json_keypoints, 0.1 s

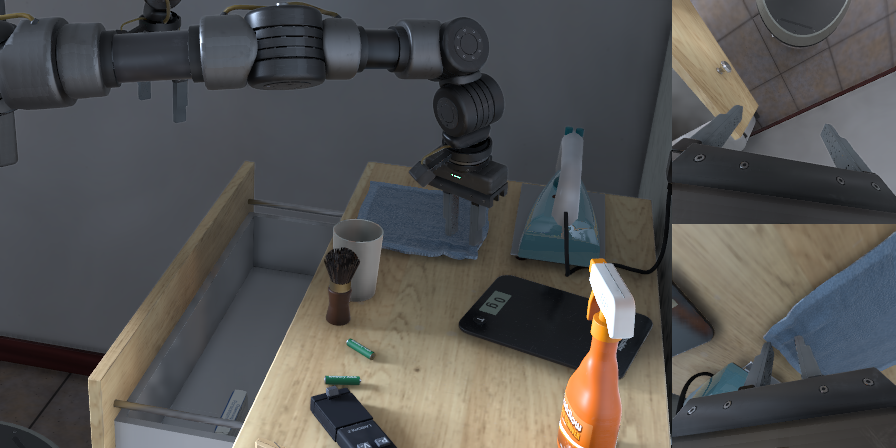R 631 -585 882, 14 5 -99, -24 97 1, 31. L 457 -9 917, 0 0 -100, 0 100 0, 110. Camera -420 -1598 1632, 56 69 -46, 80 -60 5
{"right": {"points": [614.0, -590.7, 1000.6, 637.2, -609.4, 881.7, 625.0, -560.3, 882.3]}, "left": {"points": [457.1, -9.1, 1037.4, 457.0, 56.0, 917.4, 457.2, -74.0, 917.3]}}

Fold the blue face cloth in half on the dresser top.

{"right": {"points": [607.7, -599.6, 1005.2, 639.1, -612.2, 887.3, 619.0, -565.7, 887.8]}, "left": {"points": [457.3, -9.2, 1037.1, 457.3, 55.9, 917.1, 457.4, -74.1, 917.1]}}
